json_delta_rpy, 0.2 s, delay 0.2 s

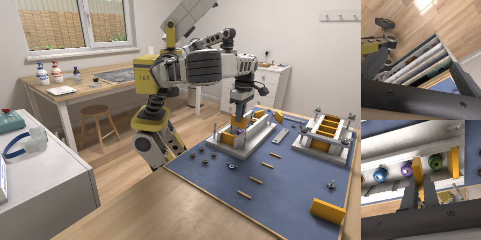R 350 -223 117, 0 0 -100, -56 -83 0, 11. L 330 350 200, 0 0 -100, 100 9 0, 110. Base. Camera 207 -981 452, -11 90 -42, 99 13 1

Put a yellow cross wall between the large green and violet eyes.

{"right": {"position": {"x": 0.1, "y": 0.0, "z": -7.9}, "grip": 0.00}}
